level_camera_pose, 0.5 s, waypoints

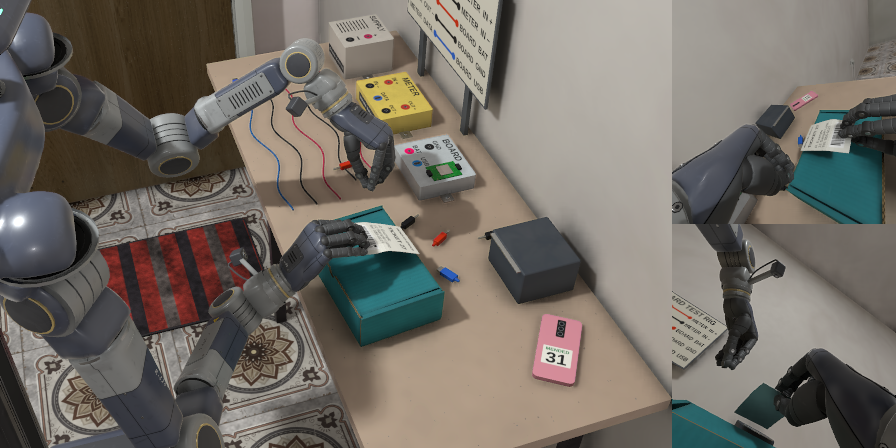R 32 984 1038, 90 17 41, 17 -98 6, 0, tips 15 38 123, 21 50 125, 4 51 124, -12 49 121, -27 49 109. L 57 966 1154, 7 98 -21, -93 13 33, 0, tips 15 -41 124, 21 -51 126, 4 -50 125, -12 -51 122, -27 -53 109. Base. Camera 1118, 0 68 73, 100 0 0
R508746510590517541517402506000t500500500i500500500m500500500r500500500l500500500 L514741538507598479407513533000t500500500i500500500m500500500r500500500l500500500 B500500500

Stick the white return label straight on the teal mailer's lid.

R505754508586530541529405509000t500506498i499495498m500497498l500501500 L520751517t501496499i500503499m500501499
